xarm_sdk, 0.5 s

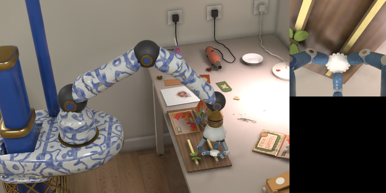R 590 -4 30, 0 0 -100, 98 18 0, 35, tips 0 -26 132, 22 13 132, -22 13 132. Base. Camera 399 -1491 1292, -4 84 -55, 100 1 -6
arm.set_servo_cartesian([590.4, -4.1, 29.9, 179.8, -0.1, 100.3])
arm.set_gripper_position(212)
arm.move_thumb(0.0, -25.6, 132.3)
arm.move_index(22.3, 13.1, 132.2)
arm.move_middle(-22.2, 12.9, 132.0)
base.move(0.0, 0.0, 0.0)

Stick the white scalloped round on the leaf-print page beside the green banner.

arm.set_servo_cartesian([574.7, 14.4, 35.8, 179.9, -0.1, 100.2])
arm.set_gripper_position(197)
arm.move_thumb(0.0, -25.0, 132.3)
arm.move_index(21.3, 12.2, 131.7)
arm.move_middle(-21.6, 12.1, 131.5)
